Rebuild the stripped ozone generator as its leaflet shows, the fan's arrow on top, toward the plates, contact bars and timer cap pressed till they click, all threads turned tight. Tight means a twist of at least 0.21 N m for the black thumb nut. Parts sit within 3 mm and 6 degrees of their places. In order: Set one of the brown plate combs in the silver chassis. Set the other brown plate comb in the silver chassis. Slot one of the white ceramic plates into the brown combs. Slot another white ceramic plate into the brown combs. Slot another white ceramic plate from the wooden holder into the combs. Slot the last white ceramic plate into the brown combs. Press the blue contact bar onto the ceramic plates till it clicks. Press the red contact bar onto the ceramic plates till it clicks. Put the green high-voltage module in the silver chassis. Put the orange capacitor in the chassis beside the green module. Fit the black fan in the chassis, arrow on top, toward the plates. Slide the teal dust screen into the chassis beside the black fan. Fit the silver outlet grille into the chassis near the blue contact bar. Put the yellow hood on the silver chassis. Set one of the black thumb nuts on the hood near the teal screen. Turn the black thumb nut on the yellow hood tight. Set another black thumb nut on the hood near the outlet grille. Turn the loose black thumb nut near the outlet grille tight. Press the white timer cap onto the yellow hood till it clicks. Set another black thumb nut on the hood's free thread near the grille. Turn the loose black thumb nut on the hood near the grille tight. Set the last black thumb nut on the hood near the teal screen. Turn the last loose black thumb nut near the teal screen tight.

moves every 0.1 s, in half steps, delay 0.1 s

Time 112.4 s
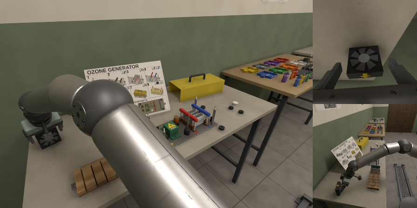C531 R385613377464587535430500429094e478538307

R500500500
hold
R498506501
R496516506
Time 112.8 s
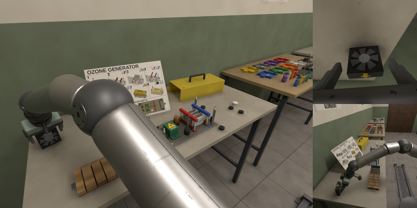C531 R385613377464586535430500429094e478538307

R492522509
R491522509
R492520509
R492518509
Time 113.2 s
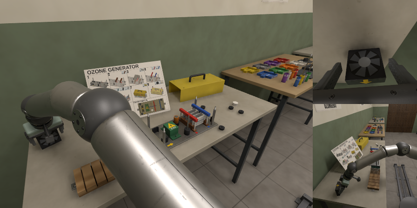C531 R383618378464587535430500429094e476542308

R494518506
R492516507
R494518506
R494516506
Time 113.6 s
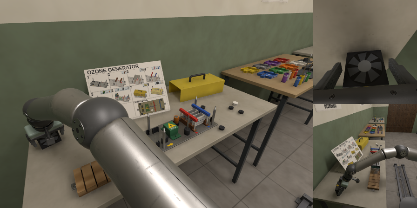C531 R381622380464587535430500429094e474547309

R496510506
R497504503
hold
hold
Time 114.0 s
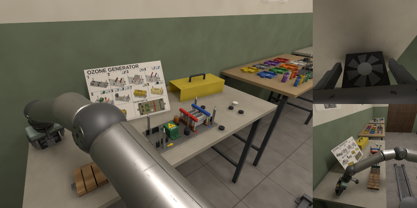C531 R381623381464587535430500429094e473551309

R500500500499500498460
R500500500499500498460
R500502500500500500460
R500502500500500500490
R500502500500502500490
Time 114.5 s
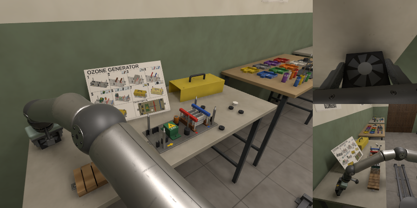C531 R381623381465587535430500429079e473551309

R500502500500500500490
hold
R500502500500500500500
hold
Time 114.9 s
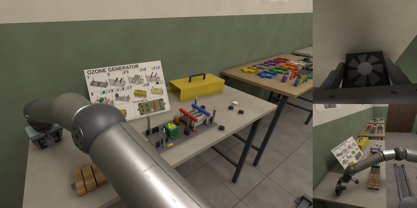C531 R381623381465587535430500429079e473551309

R500500500
R500492500
R502480499
R509468497500504500500
R525464492500508500500
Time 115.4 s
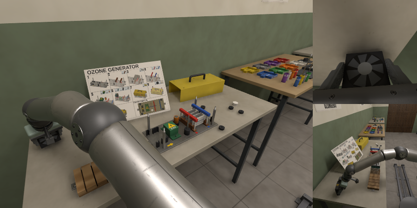C531 R381621381465587535429500429079e473550309

R549470484500516500500
R573480478500524500500
R583490472500528500500
R585498472499530498500e527426461
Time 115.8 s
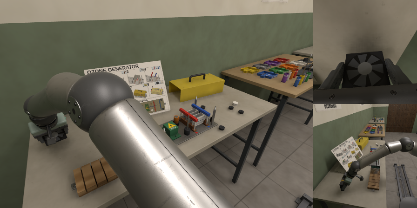C531 R393615377470586540420500440079e478534305

R585502472499530498500e522438459
R586506473499528498500
R583510472500528500500
R576516475500526500500
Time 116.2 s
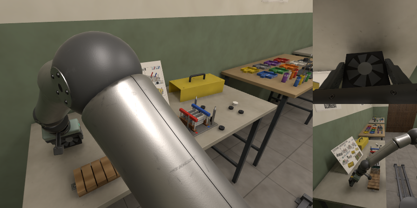C531 R412616371480587546409500460079e483519295

R553520482499518498500
R527522491499510498500
R509514497
hold
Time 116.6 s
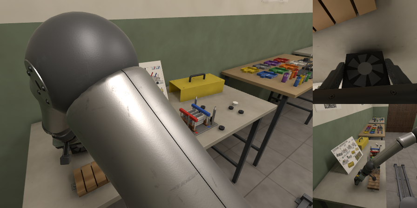C531 R422620367486587548404500471079e483515289

hold
R500508500501500502500
R500514500
R500514500
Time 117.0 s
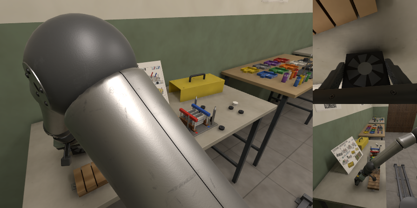C531 R422622367485587548404500471079e482515289

R500512500502500499500
hold
hold
R500502500
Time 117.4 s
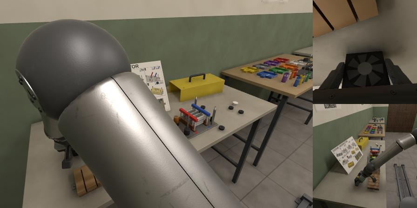C531 R422623367485586549404500471079e481516289

hold
R500502500500500500515
hold
hold
hold
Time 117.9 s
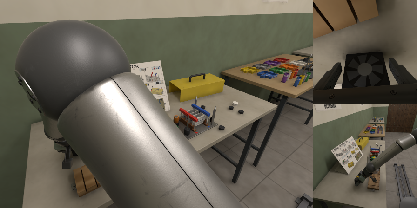C531 R422624367485586549404500471094e481516288

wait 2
R500500500
R501494496
R503482491
R505470484
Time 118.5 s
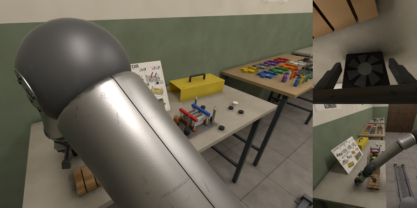C531 R423623367485586549404500471094e481516288

R506464479
R507458477498498501500
R506450475496492499500
R505450477492476496490
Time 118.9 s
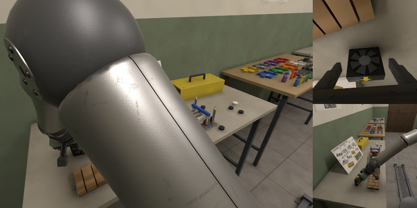C531 R424614362484586548405499469094e485510284

R500456487484452491500
R495466497479434488492
R492476509480426485500
R492486513482424483491
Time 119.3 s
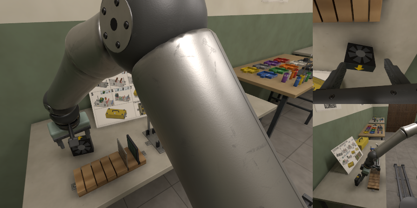C531 R424605360476593529424501435076e499506293

R493496517483426480500
R496498518487426479492
R494498521492424477500
R497500524496426476492
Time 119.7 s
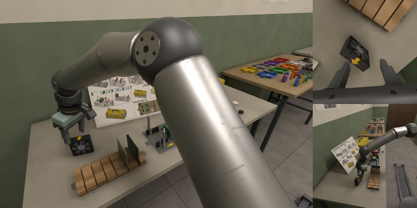C531 R422603363481598506471500404059e504517309

R497504524498428475500
R498506520501438478497
R499510515503456484500
R501508508503474491500
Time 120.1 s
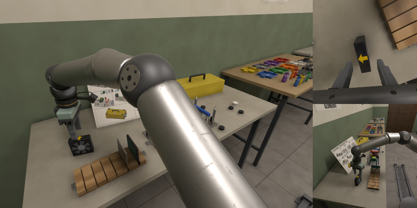C531 R422604368497600499521500402048e496530315

R499506504
hold
R500500500500500500500
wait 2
R500514500
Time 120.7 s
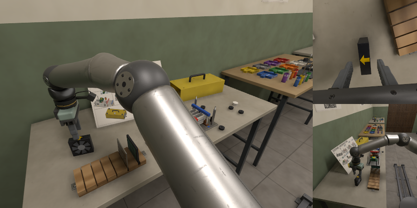C531 R422605369500600500528500404048e494533316

R500528500
R500536500
R500538500
R500536500
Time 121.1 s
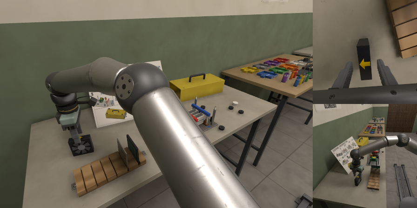C531 R422611369500600500528500404048e493534317

R500528500501498502500
R500514500
R500504500500500500500
hold
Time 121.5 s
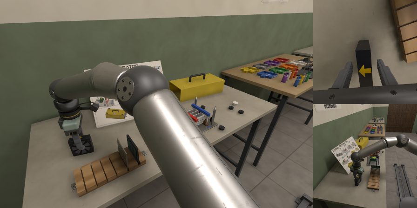C531 R422616369500600500529500404048e494536318

R500500500500500500460
R500500500500500500460
R500500500500500500460
R500500500500500500490
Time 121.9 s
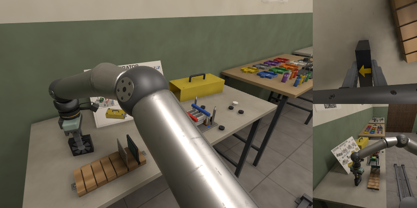C531 R422616369500600500529500404024e493536318

R500500500500500500490
R500500500500500500490
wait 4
R503484497
R506464494
R515434482e526458489
R526412470
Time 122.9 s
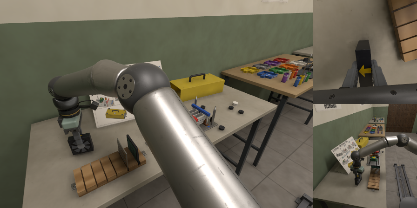C531 R423613368500600500529500404024e494533317

R535396465
R539392464
R548394467499506498500
R561402473499514498500
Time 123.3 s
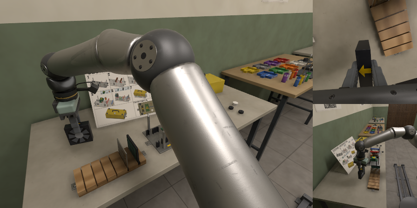C531 R429591361500600501529501404024e504518310

R580424492500528500500
R599452511498542501500
R608488532498550501500
R607520544499554498500
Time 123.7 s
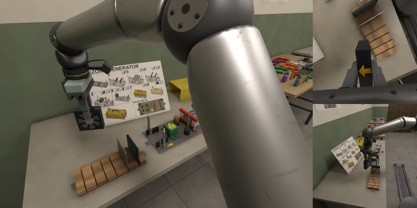C531 R447574359500600501508501400024e516505301

R602540553499556498500
R596548554500556500500e536502513
R596552554500556500500e535508518
R596552554500556500500
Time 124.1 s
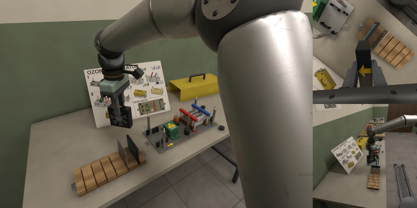C531 R469582370500600500466500406024e525503301

R594552555500554500500
R594554553500554500500
R588556549500550500500
R576556544502544499500
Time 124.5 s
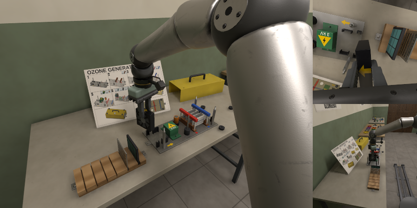C531 R491594382500600500430500428024e531506306

R550548530501530497500
R527534516499516498500
R510516505500506500500
hold
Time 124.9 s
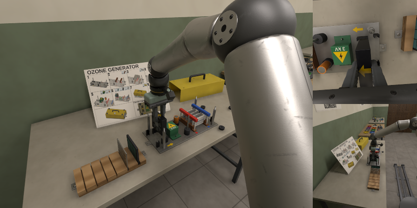C531 R502604388500600500415500447024e533510311

hold
hold
R500504500
R500508500
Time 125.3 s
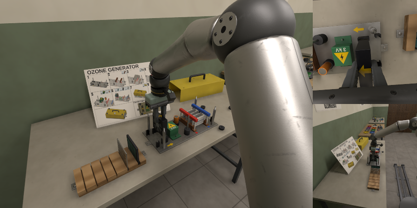C531 R503605389500600500415500448024e533510311

R500510500
R500508500
hold
hold
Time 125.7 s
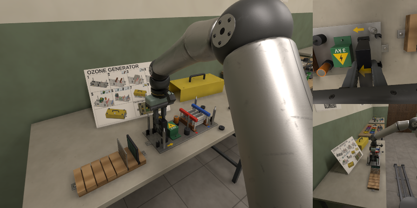C531 R503606389500600500415500448024e533511312

hold
R499504498
R499510498
hold
R500502500500498500500
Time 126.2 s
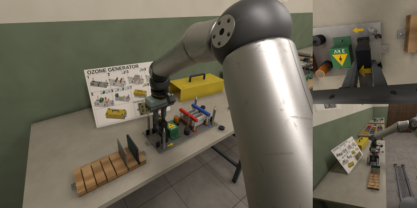C531 R503608388500600500415500448024e533511312

hold
hold
R500508500
R500520500
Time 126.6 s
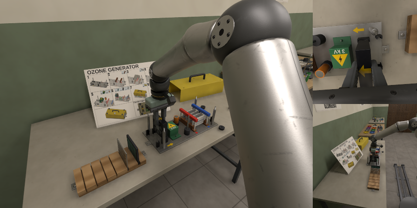C531 R503608388500600500415500447024e533511312

R500528500
R500528500
R500520500
R500512500
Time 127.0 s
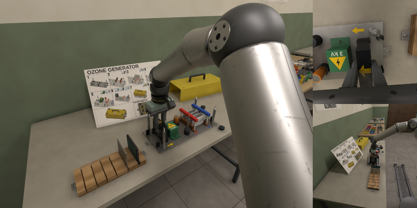C531 R503613389500600500415500447024e533513314

hold
R500502500
hold
hold
R500502500500500500510
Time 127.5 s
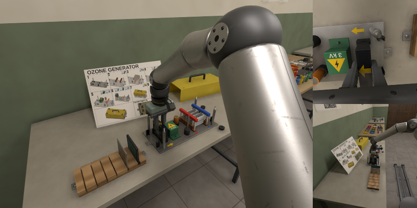C531 R503615389500600500415500447024e533514314

hold
hold
hold
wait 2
R500486500
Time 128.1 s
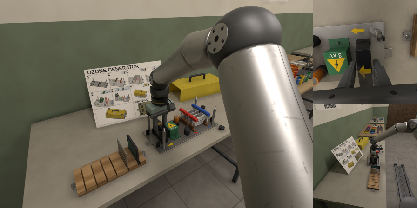C531 R503615389500600500415500447034e533514314

R499468498
R494452494
R486444484500500500497
R461450460
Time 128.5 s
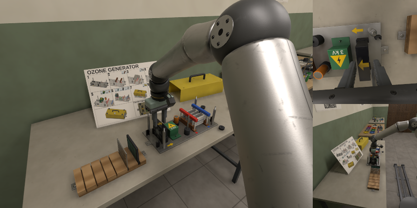C531 R502607388500600500415500447034e533511312

R438462434500500500497
R426474423e481466456
R425482420
R429494425
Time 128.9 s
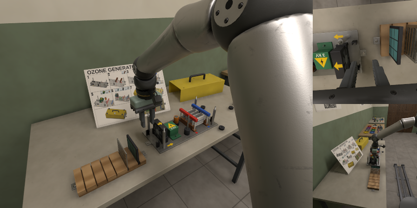C531 R489599373500600501415500447030e529503302

R435502431
R458512455
R477518476498502501497
R491514492
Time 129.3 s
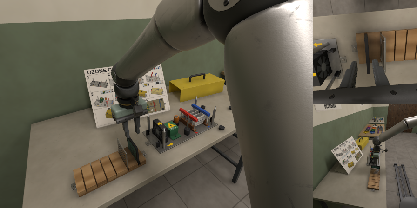C531 R477601361500600501415501447030e524500296

R497504499500500500500
hold
hold
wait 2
R500516500
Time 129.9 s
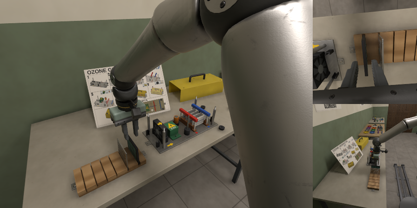C531 R476602360500600500415500447027e524500296

R500532500
R500540500
R502542499
R500540500
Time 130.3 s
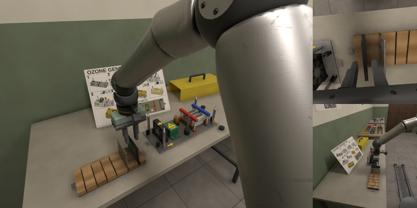C531 R476607360500600500415500447027e523502299

R500532500
R500518500
hold
hold
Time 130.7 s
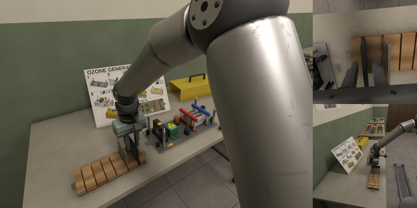C531 R476614360500600500415500447027e522504301

R500498500500500500473
hold
R500500500
hold
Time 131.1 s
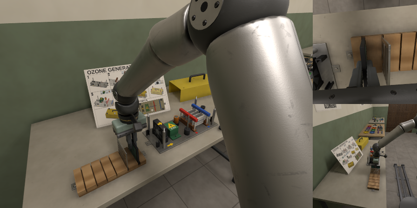C531 R476614360500600500415500447007e522504301

hold
hold
R500486500
R503470501
R510458511
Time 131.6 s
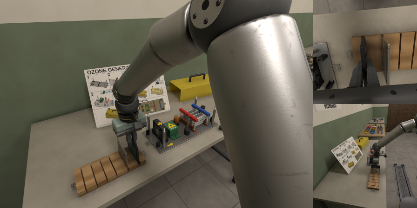C531 R476612360500600500415500447007e522503301

R522454528
R544458555
R559468575
R566484584
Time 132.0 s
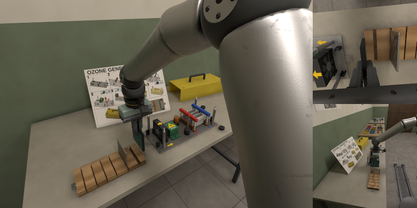C531 R483603369500600500415500447007e525502300

R559498575
R540512550
R521520525
R508514510
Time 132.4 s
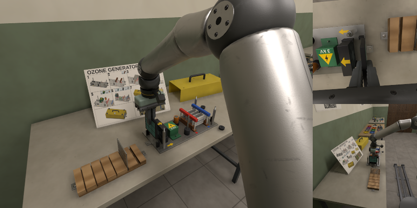C531 R494603382500600500415500447007e529507307

hold
hold
hold
R500506500
R500510500
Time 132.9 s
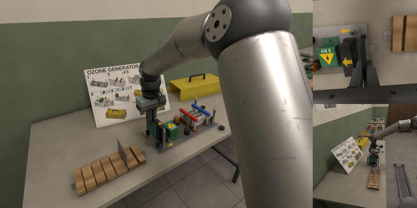C531 R495604383500600500415500447007e530508309

R500510500
R499508498
hold
hold
